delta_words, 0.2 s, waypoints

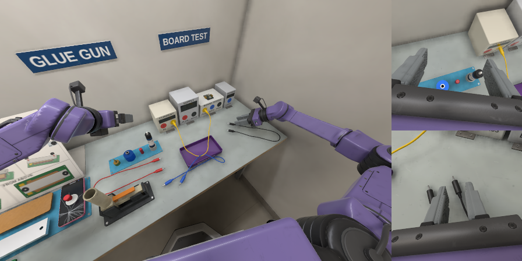R 240 511 531, -69 63 36, 46 0 89, 30. L -293 327 349, -6 67 74, 100 0 9, 94. Base. Head -13 48. Camera 1334, 0 74 67, 100 0 0

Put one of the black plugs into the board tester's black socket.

R left 17 down 16 away 8 tipaway 0 L right 0 B500500500
